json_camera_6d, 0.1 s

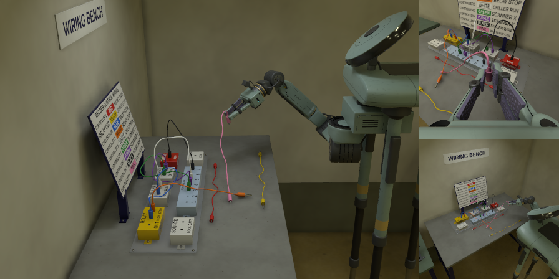R 89 -101 1979, -75 64 -17, -45 -32 83, 14. Base. Camera 877, -3 -93 -37
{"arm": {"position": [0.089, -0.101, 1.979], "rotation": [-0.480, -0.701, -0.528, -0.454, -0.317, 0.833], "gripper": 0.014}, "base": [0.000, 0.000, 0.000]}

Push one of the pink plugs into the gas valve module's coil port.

{"arm": {"position": [0.089, -0.101, 1.979], "rotation": [-0.479, -0.702, -0.527, -0.454, -0.316, 0.833], "gripper": 0.000}, "base": [0.000, 0.000, 0.000]}
